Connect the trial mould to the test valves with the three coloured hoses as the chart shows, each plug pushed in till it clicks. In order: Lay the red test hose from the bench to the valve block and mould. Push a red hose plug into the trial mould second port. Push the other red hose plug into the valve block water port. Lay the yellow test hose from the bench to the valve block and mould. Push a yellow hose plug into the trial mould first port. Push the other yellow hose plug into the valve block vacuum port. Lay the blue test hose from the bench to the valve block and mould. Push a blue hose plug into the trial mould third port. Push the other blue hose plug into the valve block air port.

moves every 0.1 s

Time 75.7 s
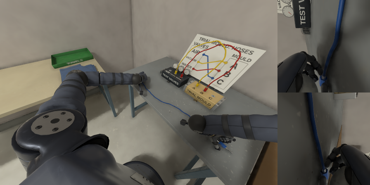C546 R603626282544567440581499558010t517530606i518565607m507544574r490541566l478539559e607538259 L503626411466567566412501453008t517469606i518437608m507457574r490460566l479461560e426570342

Ri501495501 Lt501498500i501505500
Rt501502501 Lt501497500i501505500
Ri501495500 Lt500501499i500501499
Rt501503500i501495500 Lt501491495i502510494m500500498r500500499l500500499
Rt501503500i501495500 Lt503482489i504518488m500500497r500500497l500500497
R500505499t501503498i501495498 Lt504475485i505523484m500500497l501500497
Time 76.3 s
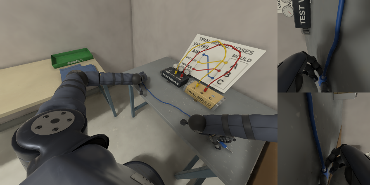C546 R603625282544567440581499558006t517533606i518562608m507544574r490541566l478539559e607538259 L503626411466567566412501453004t517467605i518440607m507457573r490460565l479461559e426570342

Rt502513493i503486492m500500498r500500498l501500498 Lm500500497r500500497
Rt504521487i505478485m500500497r500500497 Lt503477487i505523485m500500497r500500497l501499498
Rt504523485i505477484m500500497l501501497 Lm500500497l501500498
Rt503522486i504477485m500500497r500500497 Lm500500497r500500497l500500498
R499501500t503522487i505477486m500500497r500500497l501500498 L499501500i505524483m500500497l500500498
